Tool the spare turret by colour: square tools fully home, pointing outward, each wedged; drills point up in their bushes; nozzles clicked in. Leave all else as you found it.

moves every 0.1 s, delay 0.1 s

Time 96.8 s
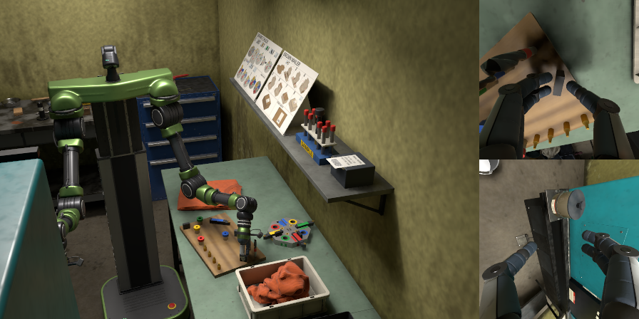C529 R343796550517574435520433429070t500456646i512543647m488543647e322771655 L503840659500600500481500402022t500520646i512481647m488481646e443794735

hold
Lt500495500i500505500m500504500
hold
Lt500495500i500505500m500504500
Lt500495500i500505500m500504500
Lt500495500i500505500m500504500
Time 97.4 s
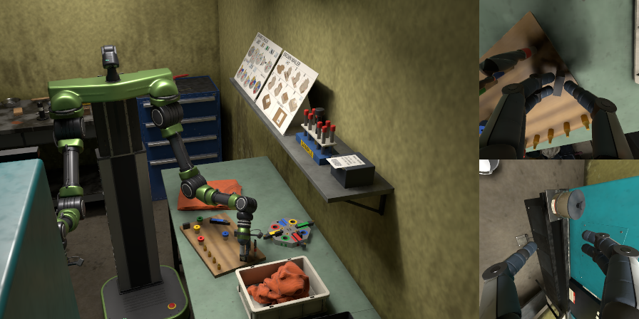C529 R343796550517574435520433429070t500456646i512543647m488543647e322771655 L502840659500600500481500402013t500516646i512486647m488484646e443794735

Lt500499500i500505500m500500501
Lt500495497i500504498m500504498
Lt500489495i500508496m500508497
L500497500t500484493i500511495m500512495
L500491501i500511495
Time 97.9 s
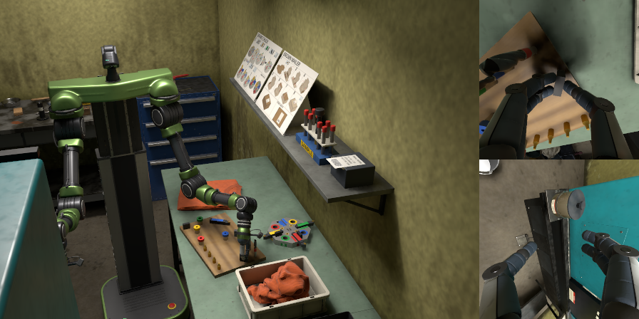C529 R343796550517574435520433429070t500456646i512543647m488543647e322771655 L502840659500600500481500402009t500513645i512488647m488486646e443794735

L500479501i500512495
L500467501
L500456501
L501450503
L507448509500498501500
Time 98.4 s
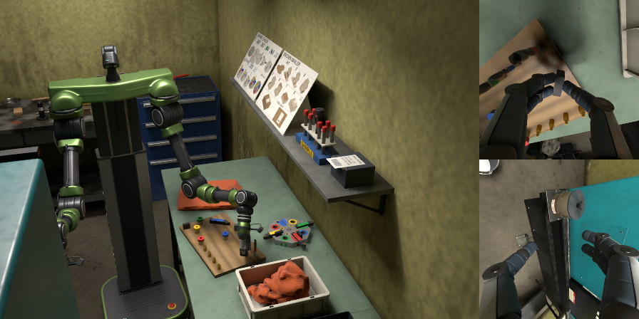C529 R343796550517574435520433429070t500456646i512543647m488543647e322771655 L503830659500600500480500402008t500512645i512488647m488486646e444793734

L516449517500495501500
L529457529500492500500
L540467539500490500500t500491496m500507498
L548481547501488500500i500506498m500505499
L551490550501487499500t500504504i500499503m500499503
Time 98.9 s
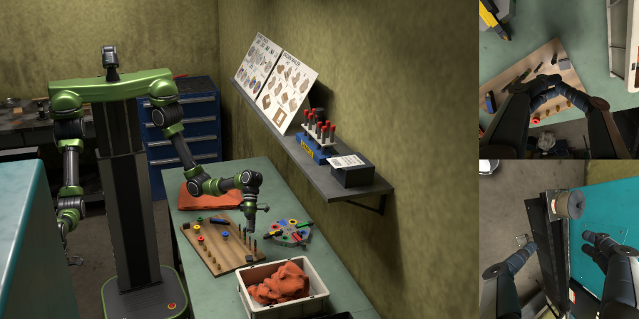C529 R343796550517574435520433429070t500456646i512543647m488543647e322771655 L512810668500600500489500401000t500502641i512495644m488494643e451790734

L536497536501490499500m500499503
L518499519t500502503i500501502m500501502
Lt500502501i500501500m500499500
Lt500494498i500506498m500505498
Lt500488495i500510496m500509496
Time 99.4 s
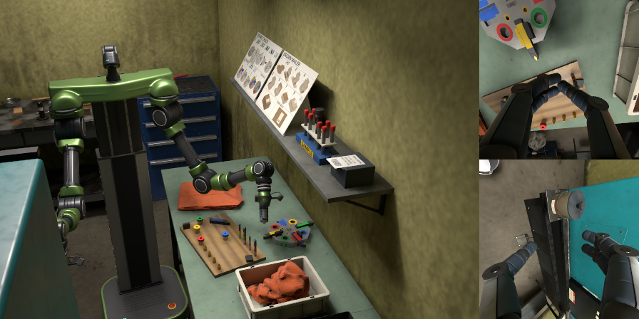C529 R343796550517574435520432429070t500456646i512543647m488543647e322771655 L526808681500600500501500400000t500506645i512495647m488494646e457788738

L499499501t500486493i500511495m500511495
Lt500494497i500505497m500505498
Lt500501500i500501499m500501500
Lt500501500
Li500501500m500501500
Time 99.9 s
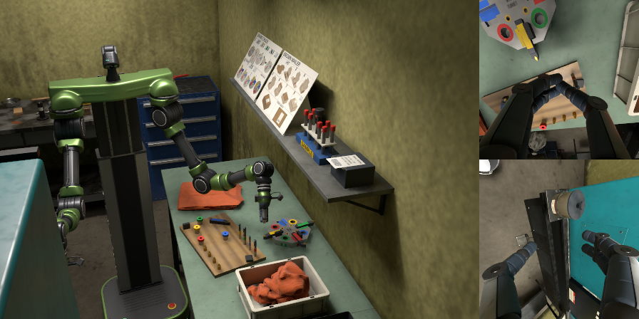C529 R343796550517574435520432429070t500456646i512543647m488543647e322771655 L526808681501600501501501400000t500504644i512496646m488496646e457788738

L498500500499500499500t500499500m500501500
L498504501495502493500t500506501i500494501m500493501
L496508501491506487500t500518502i500482501m500482501
L493512499489515481500t500525501i500475500m500476500
L491513497490526479500t500521500m500480500
L488510494494537476500
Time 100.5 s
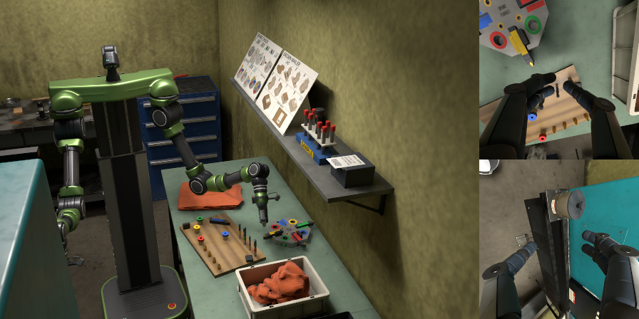C529 R343796550517574435520433429070t500456646i512543647m488543647e322771655 L526810681510599494496494400011t500515646i512487647m488486647e450792742

L487505492498545473500
L486502491502549471500
L485500490505551470500
L485500490509550470500
L485500489513548471500
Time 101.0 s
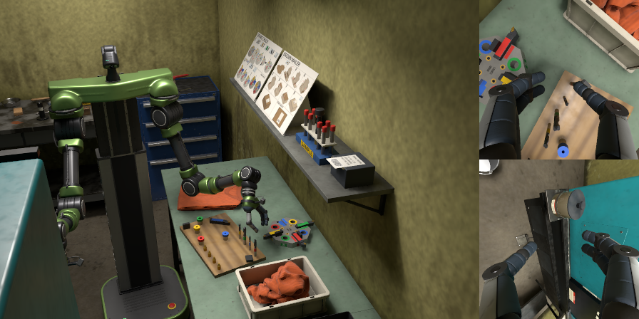C529 R343796550517574435520433429070t500456646i512543647m488543647e322771655 L521813677539587470432506427044t500531645i512470646m488470647e441797746

L486500489517546470500
L486500489520544469500
L485500489523540467500
L485499489526537465500
L485501489529535465500
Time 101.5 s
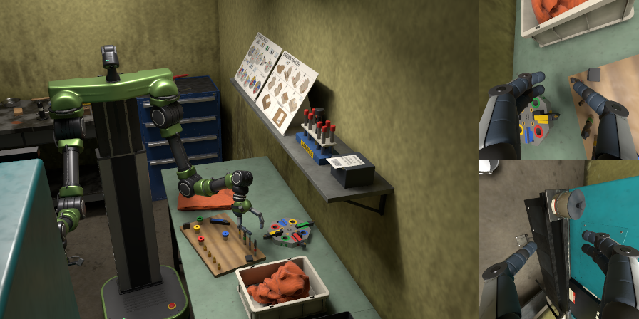C529 R343796550517574435520433429070t500456646i512543647m488543647e322771655 L515814672553574459417555493044t500531645i512470646m488470647e437798744

L485504489534534467500
L485513488539533472500
L486524488544532476500
L487535488549533482500
L488542488551533486500
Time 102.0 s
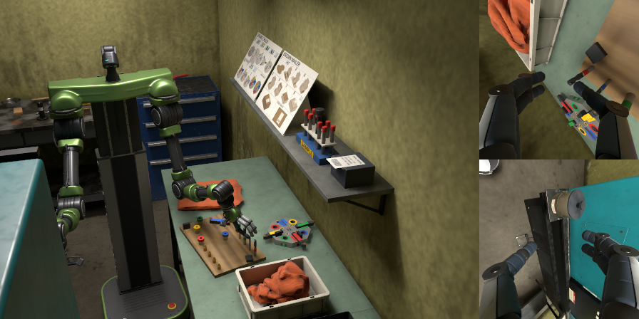C529 R343796550517574435520433429070t500456646i512543647m488543647e322771655 L509817667565566462459572556044t500531645i512470646m488470647e430798740

L490542490547530492500
L492537493540524497500
L495525496531517503500
L497514497523510507500
L499505499513504507500
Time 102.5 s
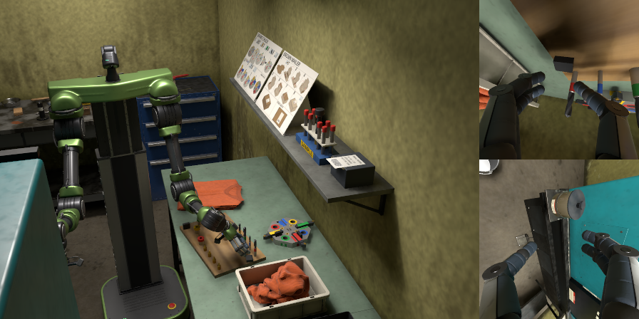C529 R343796550517574435520433429070t500456646i512543647m488543647e322771655 L504835662562577485507513599044t500531645i512470646m488470647e429795730

hold
hold
hold
L500499502500500500500
hold
hold
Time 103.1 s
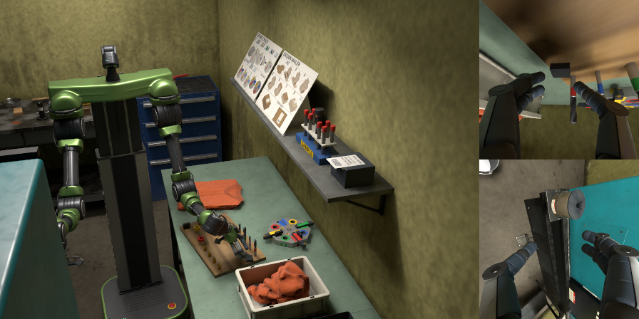C529 R343796550517574435520433429070t500456646i512543647m488543647e322771655 L504837662556582492510502599044t500531645i512470646m488470647e431793726

Li500497500
Li500482501
Li500482501
Li500482500
Li500488499
hold
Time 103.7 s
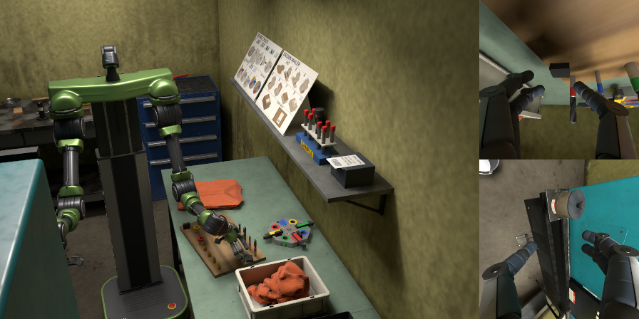C529 R343796550517574435520433429070t500456646i512543647m488543647e322771655 L504837662556582492510502599053t500531645i512452647m488470647e432793726

hold
hold
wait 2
L500503501501500501500
L500508500502500502500
L500512500504500503500
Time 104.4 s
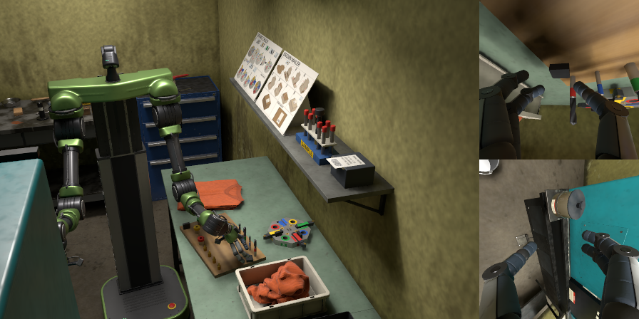C529 R343796550517574435520433429070t500456646i512543647m488543647e322771655 L504837662556582493510502599056t500531645i512446647m488470647e432793726

L501515500505500504500
L501515500505500505500
L500514500505500505500
L500510500505500505500
L500506501505500505500
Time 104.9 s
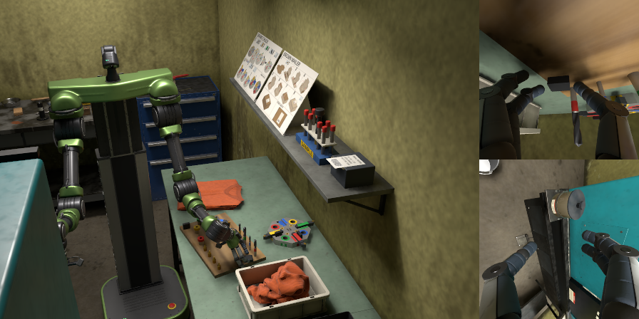C529 R343796550517574435520433429070t500456646i512543647m488543647e322771655 L504844662550586499510495599056t500531645i512446647m488470647e434791722

L500503501
hold
hold
hold
Lt500501500m500509501
Lm500517495
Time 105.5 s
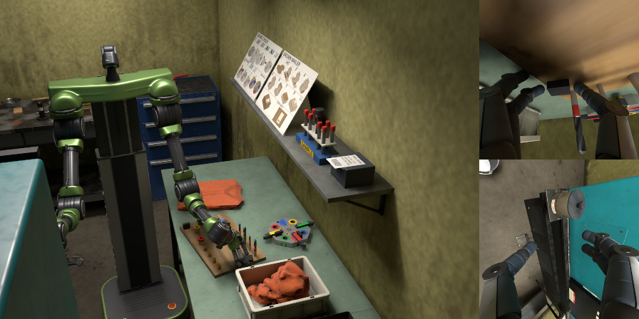C529 R343796550517574435520433429070t500456646i512543647m488543647e322771655 L504845662547588503511491599056t500531645i512446647m488470647e436789719

Lt500487501m500517495
Lt500488502m500517494
Lt500488501m500516493
hold
hold
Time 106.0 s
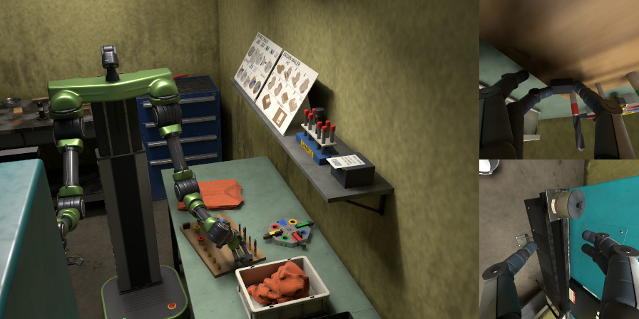C529 R343796550517574435520432429070t500456646i512543647m488543647e322771655 L504845662548588503510491599046t500529648i512446647m488485643e436789719

Lm500511495
Lm500511496
Lt500489498
Lm500510496
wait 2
Lt500513499m500491499
Lt500516498m500493498
Lt500517498m500493498
Lt500518498m500490499
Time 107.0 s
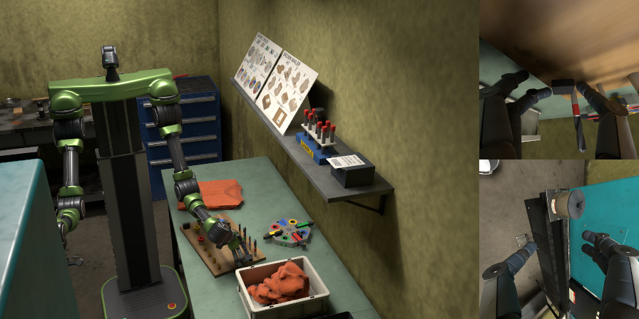C529 R343796550517574435520433429070t500456646i512543647m488543647e322771655 L504845661547588503511491599055t500536648i512446647m488482641e436789719

Lt500510499m500488501
Lt500500501
Lt500487501m500495503
Lt500484500m500500503
Lt500481498m500502503
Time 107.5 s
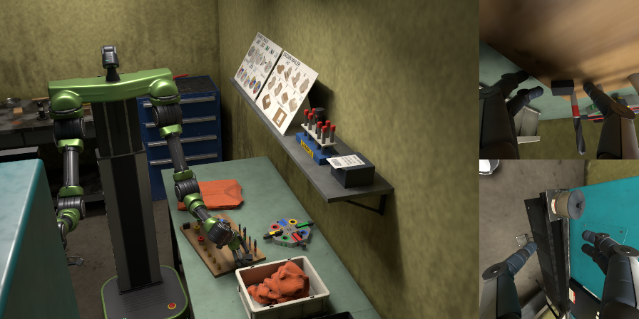C529 R343796550517574435520432429070t500456646i512543647m488543647e322771655 L504846662547588503511491599070t500545647i512446647m488469642e436789719

Lt500477496m500500503
Lt500477494
Lt500482495
Lt500495499
Lt500513505
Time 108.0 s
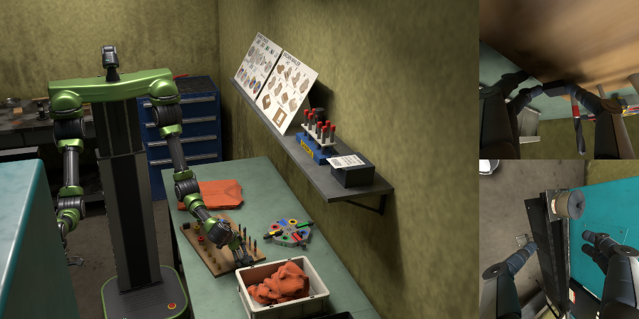C529 R343796550517574435520433429070t500456646i512543647m488543647e322771655 L504846662547588503511491599042t500517642i512446647m488468646e436789719

Lt500524505m500502500
L499499502t500526504
L500499502t500527502m500501500
Lt500523499
Lt500505500
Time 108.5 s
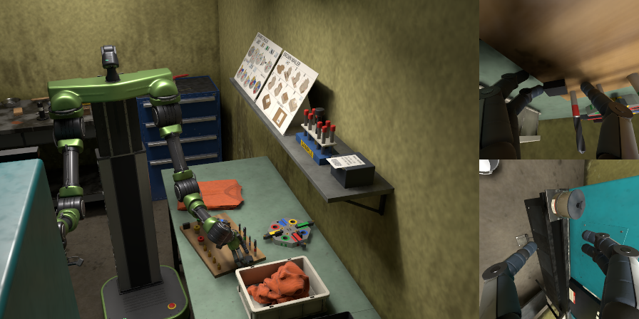C529 R343796550517574435520433429070t500456646i512543647m488543647e322771655 L504845662547588503511491599072t500547647i512446647m488469646e436789719

Lt500488499
L499499500t500481499
L499498497502500501500t500484499
L498497495504500501500
L499497496m500500501
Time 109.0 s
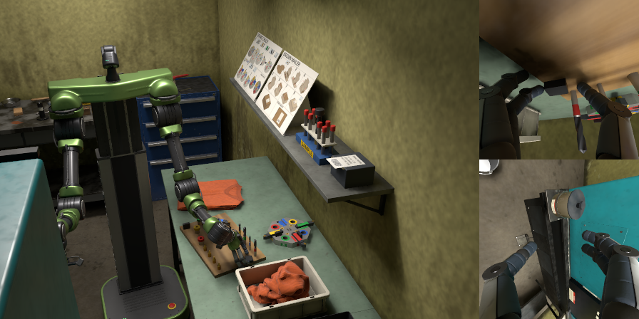C529 R343796550517574435520432429070t500456646i512543647m488543647e322771655 L504845661547588504511490599060t500535646i512446647m488469646e436788719

Lt500498500
hold
hold
hold
hold
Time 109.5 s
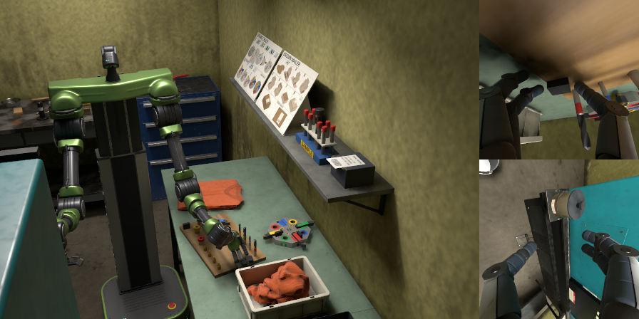C529 R343796550517574435520433429070t500456646i512543647m488543647e322771655 L504845660546588506511488599058t500533646i512446647m488469647e437787716

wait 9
L500500500
L500501500
L500501500
L500501500
hold
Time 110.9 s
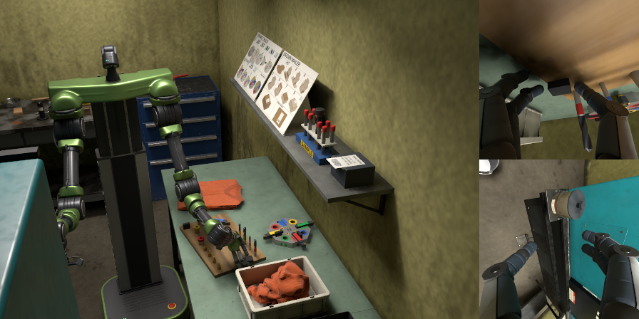C529 R343796550517574435520433429070t500456646i512543647m488543647e322771655 L504845660546588506511488599058t500533646i512446647m488469647e437787716

hold
hold
Lt500488500m500510500
hold
hold
L499500501t500492499
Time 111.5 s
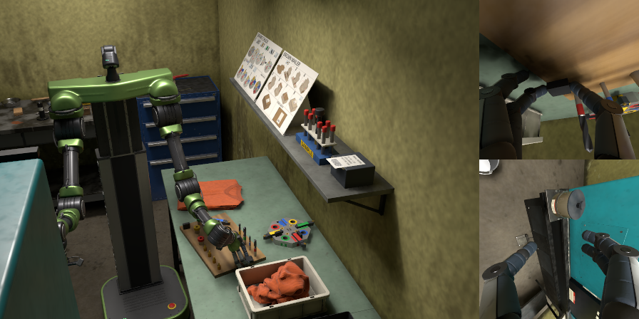C529 R343796550517574435520433429070t500456646i512543647m488543647e322771655 L504845660546588506511488599046t500524646i512446647m488476647e437786716

Lt500490498m500507499
Lt500488497m500510498
Lt500487496m500513496
Lt500487495m500515495
Lt500487494m500517495
hold
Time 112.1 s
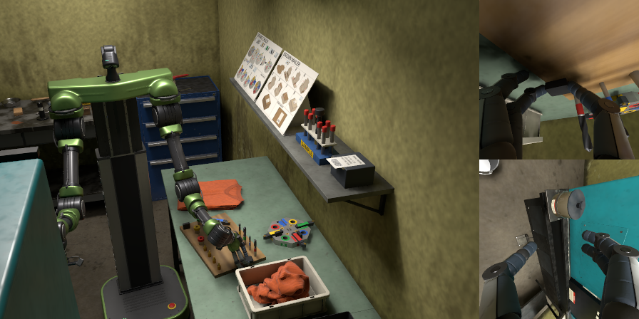C529 R343796550517574435520432429070t500456646i512543647m488543647e322771655 L504845660547588506511488599043t500521646i512446647m488475648e437786716

hold
Lt500489496
hold
L500499501499500500500
L499497502497500497500
L499495502494500494500
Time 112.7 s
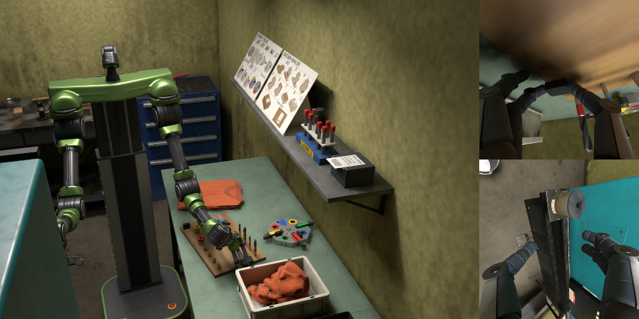C529 R343796550517574435520433429070t500456646i512543647m488543647e322771655 L504845660547588505511489599042t500520645i512446647m488474648e437787716

L499490502492500492500
L498486502491500493500
L497483503489498493500
L495483503487497494500
L493487505484494497500
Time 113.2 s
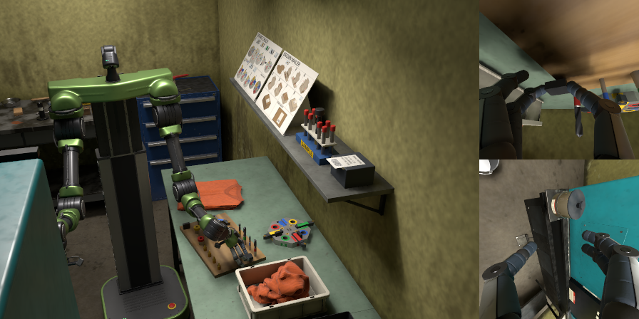C529 R343796550517574435520433429070t500456646i512543647m488543647e322771655 L503841660556583494509501600042t500520644i512446647m488474648e433791723

L490492506480491500500
L489495507476488505500
L487496508473487510500
L487495508471487516500
L487495509471488520500
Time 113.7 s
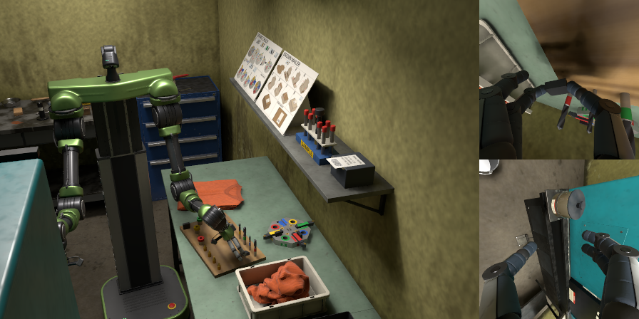C529 R343796550517574435520433429070t500456646i512543647m488543647e322771655 L499838662555581477494530595042t500520644i512446647m488474648e429797733

L487496509472489523500
L487497509473490525500
L487497509474490526500
L488497509475489526500
L488498509478488527500
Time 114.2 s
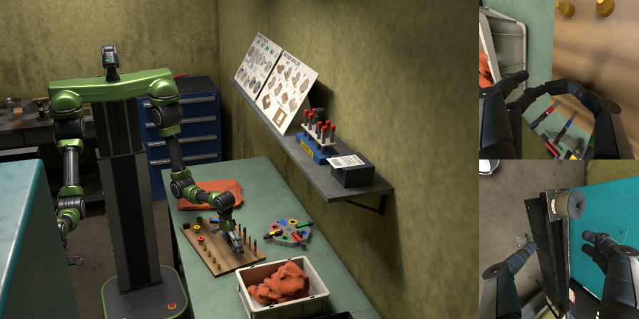C529 R343796550517574435520433429070t500456646i512543647m488543647e322771655 L493836665530580448459560568042t500520644i512446647m488474648e428800745

L489498508480487527500
L490499506483485528500
L492500505486483528500
L494500504491480528500
L497500503494478526500
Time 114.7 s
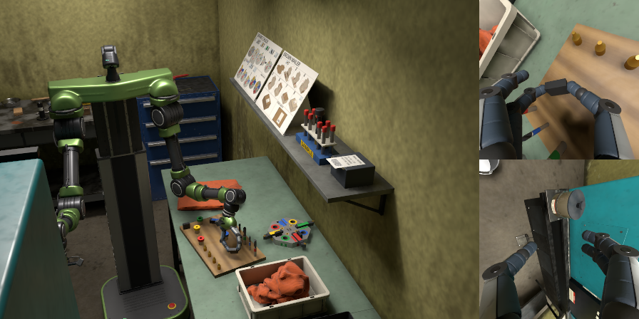C529 R343796550517574435520433429070t500456646i512543647m488543647e322771655 L488836667512572432422550538042t500520644i512446647m488474648e427801751

L498500502493477521500
L498501501490476515500
L498503502486477507500
L497503502484478501500
L498503503486482498500
